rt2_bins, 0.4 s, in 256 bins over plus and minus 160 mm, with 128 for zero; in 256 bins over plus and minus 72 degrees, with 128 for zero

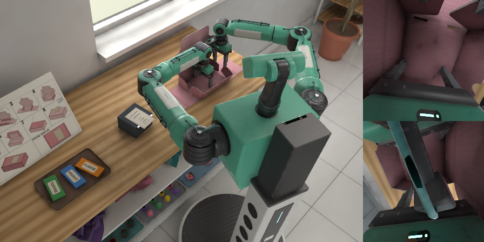R 662 -207 81, -9 -5 -99, 94 32 -10, 59. L 631 -94 16, 5 -14 -99, -93 -36 0, 94. Base. Camera -606 701 1293, 59 -33 -74, -43 -90 5

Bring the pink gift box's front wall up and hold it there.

0 134 130 123 136 106 128 158 128 128 128 128 128 128 36 128 128 128
